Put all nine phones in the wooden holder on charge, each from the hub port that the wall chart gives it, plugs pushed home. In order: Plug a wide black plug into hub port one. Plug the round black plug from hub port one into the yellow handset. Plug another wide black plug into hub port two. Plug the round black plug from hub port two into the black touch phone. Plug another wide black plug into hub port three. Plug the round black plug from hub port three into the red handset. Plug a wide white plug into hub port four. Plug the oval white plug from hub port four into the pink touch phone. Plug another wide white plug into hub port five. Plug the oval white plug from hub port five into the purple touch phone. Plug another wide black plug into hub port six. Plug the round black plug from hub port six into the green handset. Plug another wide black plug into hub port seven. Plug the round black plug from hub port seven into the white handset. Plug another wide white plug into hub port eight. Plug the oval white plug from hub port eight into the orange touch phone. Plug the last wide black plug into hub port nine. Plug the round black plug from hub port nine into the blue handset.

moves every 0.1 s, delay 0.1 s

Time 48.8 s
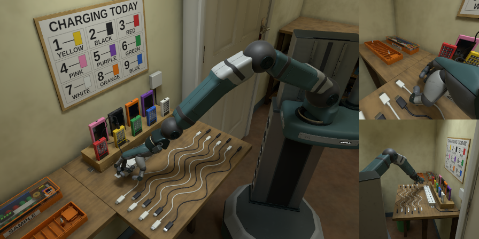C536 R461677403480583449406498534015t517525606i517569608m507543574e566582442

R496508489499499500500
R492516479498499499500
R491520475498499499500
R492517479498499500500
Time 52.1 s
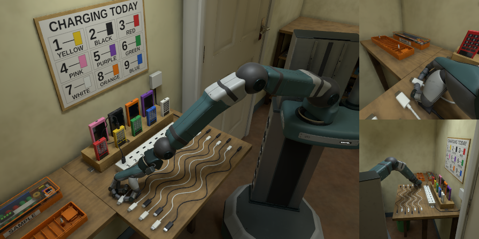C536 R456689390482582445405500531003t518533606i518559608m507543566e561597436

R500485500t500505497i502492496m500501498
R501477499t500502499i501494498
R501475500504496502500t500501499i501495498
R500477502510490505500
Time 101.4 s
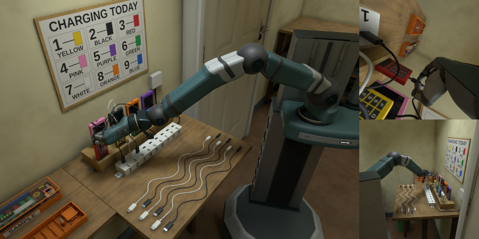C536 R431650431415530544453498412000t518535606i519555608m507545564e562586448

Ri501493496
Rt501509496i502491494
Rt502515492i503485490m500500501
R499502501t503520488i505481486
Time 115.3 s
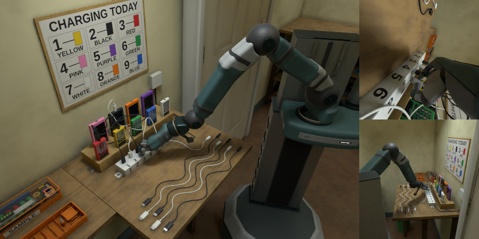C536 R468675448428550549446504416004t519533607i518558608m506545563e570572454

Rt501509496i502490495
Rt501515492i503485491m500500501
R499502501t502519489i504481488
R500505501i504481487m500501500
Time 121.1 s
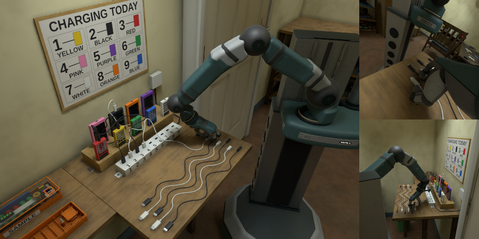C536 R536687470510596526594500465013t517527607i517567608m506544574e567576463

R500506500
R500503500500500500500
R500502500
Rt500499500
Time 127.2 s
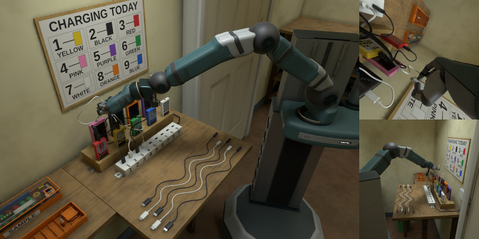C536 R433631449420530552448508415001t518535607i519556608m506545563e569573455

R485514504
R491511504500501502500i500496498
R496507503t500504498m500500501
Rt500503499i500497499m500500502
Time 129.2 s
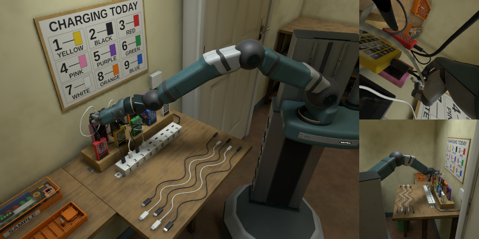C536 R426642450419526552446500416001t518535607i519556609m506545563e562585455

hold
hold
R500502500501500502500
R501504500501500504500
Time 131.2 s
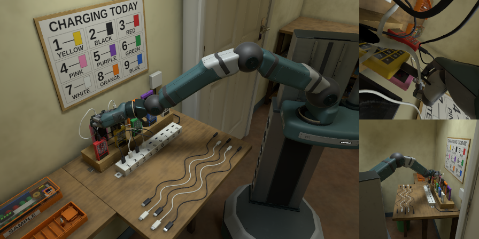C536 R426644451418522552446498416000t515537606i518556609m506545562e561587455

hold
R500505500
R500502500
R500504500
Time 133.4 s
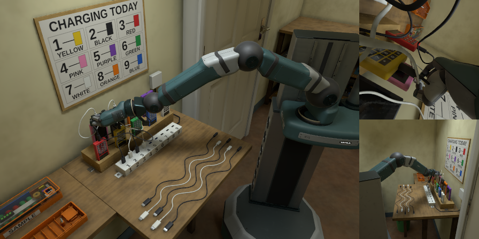C536 R426645451419528552445496417000t514537606i518556609m506545562e561587455

R499504500499500497500
R500507500
R501509500
R501511500
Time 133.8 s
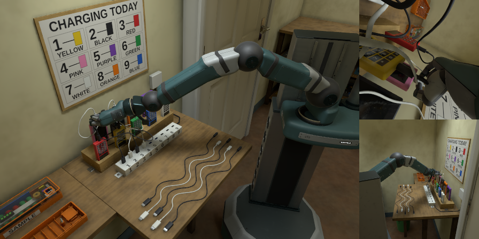C536 R425645451420531552445497417000t514537606i518556609m506545562e561587455

R501512500
R501512501
hold
hold
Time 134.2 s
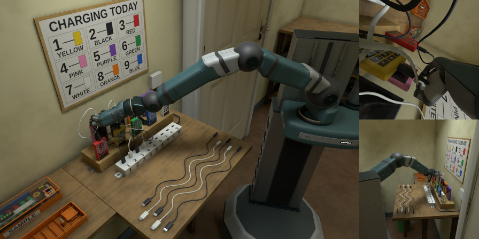C536 R426645451420531552444497417000t514537606i518557609m506545562e561587455

R501512500
R501513500
R501514501501500499500
R501514501
hold
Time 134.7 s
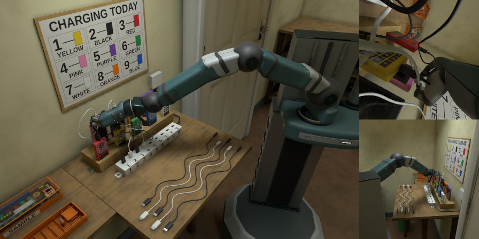C536 R426646451420531552444497417000t514537606i518556609m506545562e561588455

R501512501
hold
hold
hold
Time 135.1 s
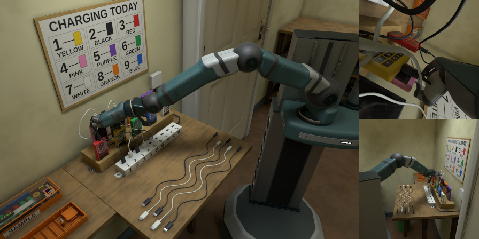C536 R426646451420530552444497417000t514537606i518556609m506545562e560588456

R501507500
R501503500t506513492i503485490m500499503
R501502500t505502498i501498496m500498507
Rt503494501i499507499m500499507
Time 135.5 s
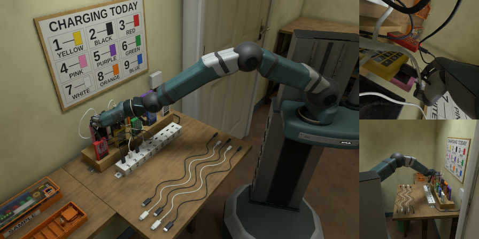C536 R426646451420531552444497417000t514537606i518556609m506545563e561587456

Rt503492502i499508499m500499508
Rt502491503i499508500m500500506
Rt501493500i499505500m500499503
Ri500501500m500500502
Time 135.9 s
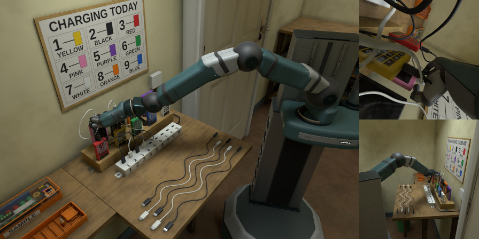C536 R426647452421531552444498417010t518529608i518565608m506543573e561587456

Ri500499500
Rt500499499
R500500500t500500499i500499500
Rt500501499
Rt500499500i500504500
R509495493500499500500t499495500i499505500
R521487484500498500500
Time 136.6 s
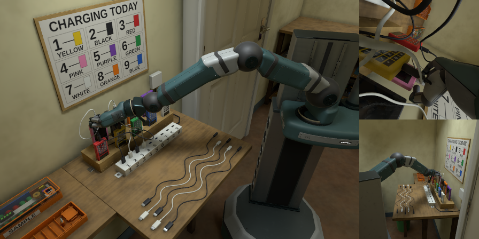C536 R426647451421531552444498417012t518527606i518566608m506543574e561587456

R529477476493498498500t499495500
R531471473484501495500t500499501
R528469473477503492500t500501501
R524471475474505490500t500502500
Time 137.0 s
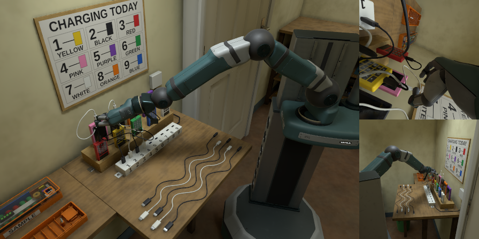C536 R436639442421539547446491417020t517521606i517570608m506543574e569574453

R522477475473506488500t500502500
R521484476473507488500
R521494476473508488500
R521503476474508488500
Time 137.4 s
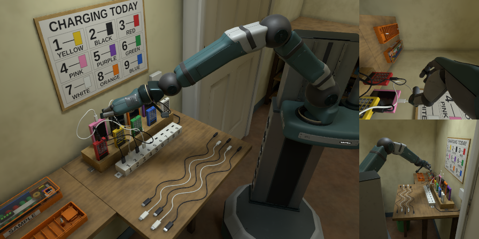C536 R447630432433566533436470429018t517523606i517570608m506543574e578564451

R521510476474509488500
R521513476474510487500
R522514476475510487500
R522513476475511487500
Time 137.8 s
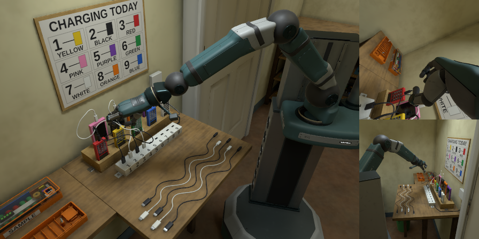C536 R456634421449585511422460453018t517524607i517570608m506543574e581561450

R522514476476512487500
R522516475476512486500
R522522475477512486500
R523530475477513486500
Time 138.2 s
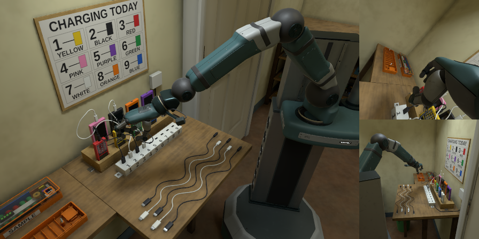C536 R466641410466593486409464481018t517524607i517570608m506543574e584560447

R522540476478514486500
R522548477479514486500
R520549477481513487500
R518547478484511488500
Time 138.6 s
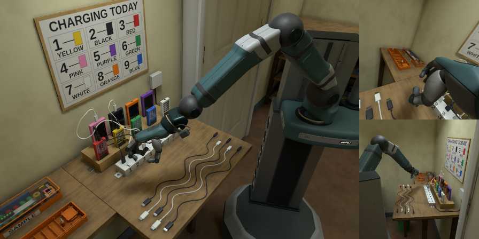C536 R476656399480590461402482509018t517524607i517570608m506543574e581563443

R513538481489508492500
R507530485494504495500
R502521488497501498500
R499514490
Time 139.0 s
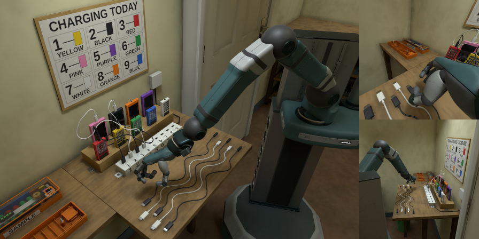C536 R481671392485584449403496522018t517524607i517570608m506543574e576570438

R499508494500499500500
hold
hold
hold
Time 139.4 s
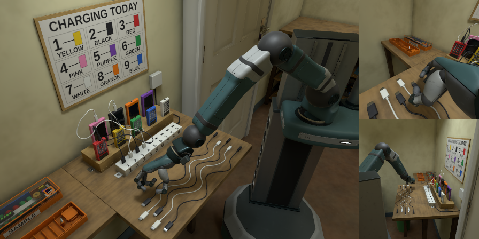C536 R482677388486584447402498522018t517524607i517570608m506543574e575573436

R496508489499500500500
R493516478498499499500
R493520474498499499500
R494517478498499500500
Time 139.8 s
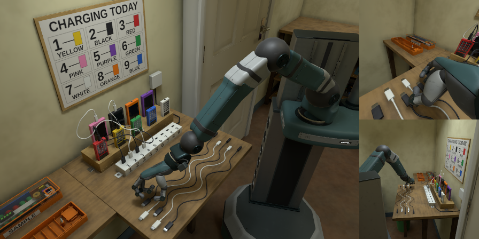C536 R480680383487583446402499521018t517524607i517570608m506543574e573577434

R495513483498499500500
R496511487
R498510491
R499508495
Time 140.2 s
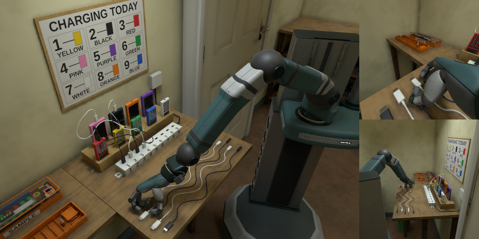C536 R478687375489582444402500520018t517524607i517570608m506543574e570584430

R500505498
R500506499500500500500
hold
hold
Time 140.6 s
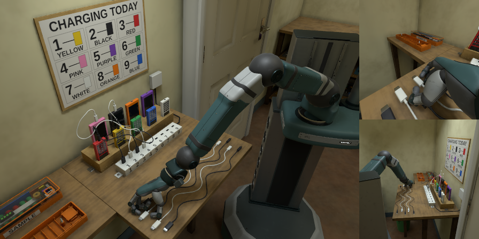C536 R478689374489582444402500519017t517524606i517570607m506543574e569586429

Rt499500500
hold
hold
Rt500505500i501495500
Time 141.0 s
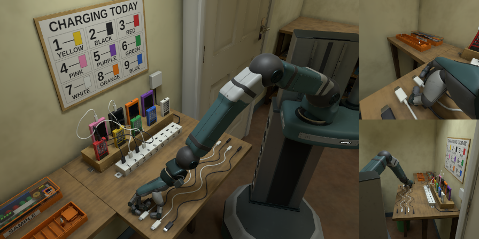C536 R478689374489582444402500519017t517524606i517570607m506543574e569586429

hold
hold
Ri500495500
Rt499497500
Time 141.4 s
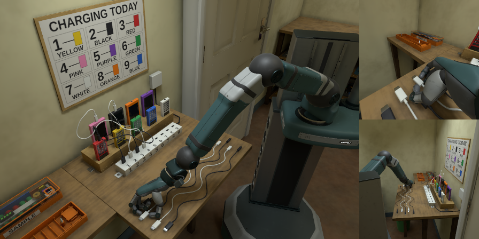C536 R478689374489582444402500519011t518528606i518565607m506543574e569586429

Ri500496500
Ri500495500
hold
Ri500496500
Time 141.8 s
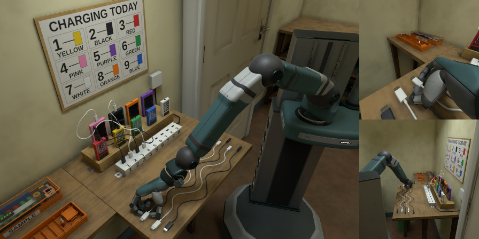C536 R478689374489582444402500519010t517526606i518560607m507543574e569586429

Ri501495500
hold
Ri500495500
Ri500498500
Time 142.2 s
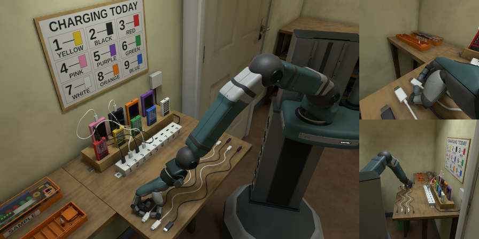C536 R478689374489582444402500519008t518526606i519555608m507543574e569586429

Rt499503500i500498499m500500499
Rt500506498i501496497m500500497
Rt500508498i501494496
Rm500500497
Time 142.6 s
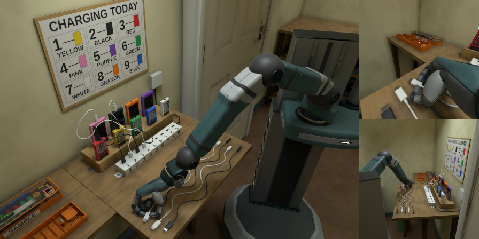C536 R478689374489582444402500519006t518528606i519554608m507543573e569586429

Rt500507497i502491495m500500497
Rm500500497
Rm500500497
hold
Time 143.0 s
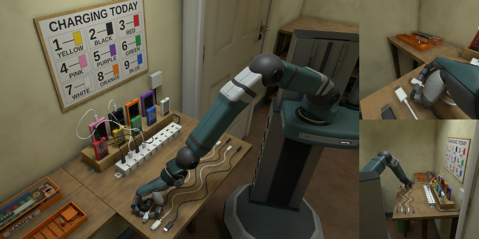C536 R478689374489582444402500519003t519531608i520556609m507543569e569586429

R500500500m500500497
R500496500
R499489500t499503497i501491495m500500497
R499482500t499500497i500493496m500500497
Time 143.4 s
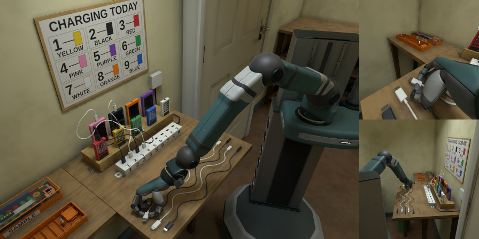C536 R478688374489582444402500519003t518532607i520556609m507543566e569586429

R500477501501499501500t499499498m500501498
R500476503505495504500
R500478505510490507500
R501482508515486510500m500501501
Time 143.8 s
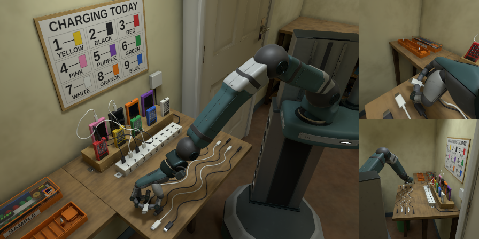C536 R478679375488584447401495515005t517529606i519555608m507544563e572580430

R501486509518483512500
R501489510519482513500
R501490510520483513500
R501490511520483513500
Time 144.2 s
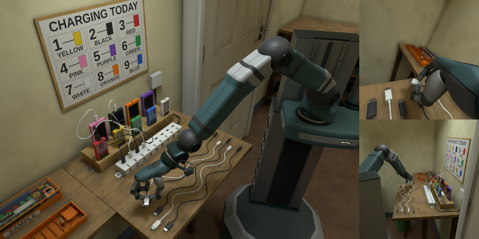C536 R478674380483593467403478487006t517529606i519555608m507545564e574575432

R502490512520483514500
R502491513520484514500
R502492516521484513500
R502494520522485513500
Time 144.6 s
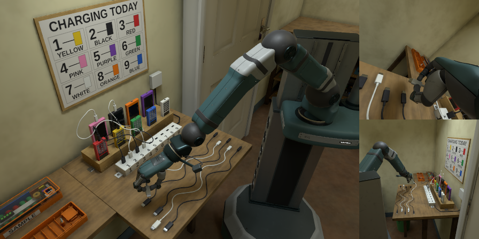C536 R478670386469595490416468457006t517529606i519555608m507545564e577571434

R502494523522485514500
R502496524522486513500
R502496524522487513500
R502496525523487513500
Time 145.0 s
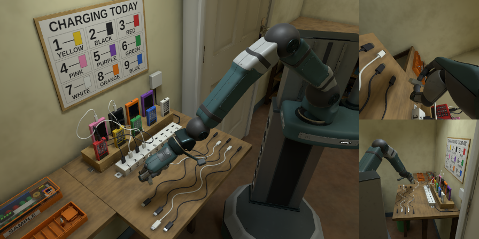C536 R478667397451586511434471431006t517529606i519555608m507545564e579567437

R502496527523488513500
R502497534523490512500
R502498542522492512500
R501499551518497509500
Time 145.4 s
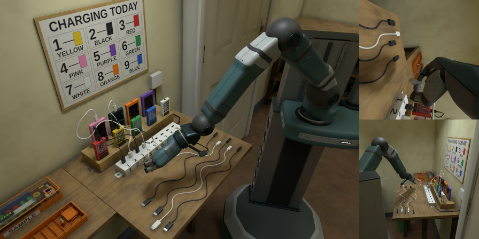C536 R478665410433569527451486414006t517529606i519555608m507545564e580564441

R500500558513502505500
R500500561509505503500
R500501561508506503500t500503499
R498503558507506503500t500503498i501493496m500500499
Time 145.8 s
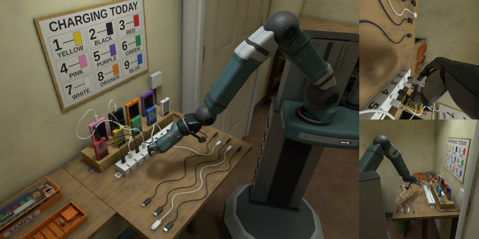C536 R479664433429557541449498414006t517529606i519555608m507545564e581562449

R496505552506506502500t500504498i501492496
R494509540504505501500t501505498i502491495
R492512527502504500500i502491496m500500499
R491512516t500503498i501493496
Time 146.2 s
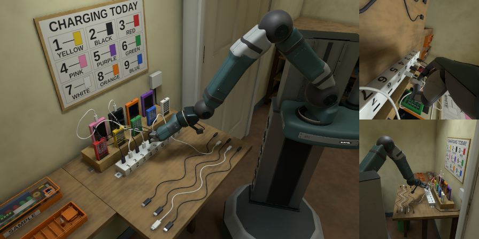C536 R477667452431552550443503418004t518531607i519555609m507545564e579563456

R492510509501502500500i500492496
R496506504m500500501
hold
hold
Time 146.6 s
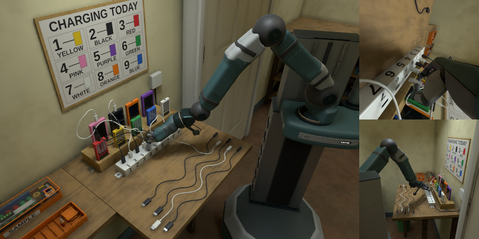C536 R474671456432552552441504419004t518531607i518556610m507545563e575566457

hold
R500500500
R499502499501499501500
R498505498502498502500
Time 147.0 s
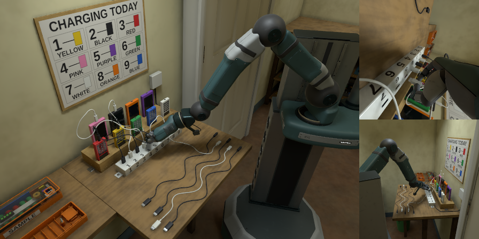C536 R474671456432552552441504419004t518531607i518556610m507545564e575566457

R498507497503498501500
R499506498
R500505499
R500506500
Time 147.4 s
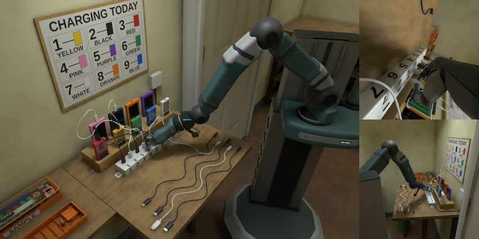C536 R473673455430549552443505418004t518531607i518556610m507545564e573568457

R499507500500500500500t500504497i502491495
R499505501t500505497i502490494m500500499
R500503501t500506497
Rt500506496i502489493
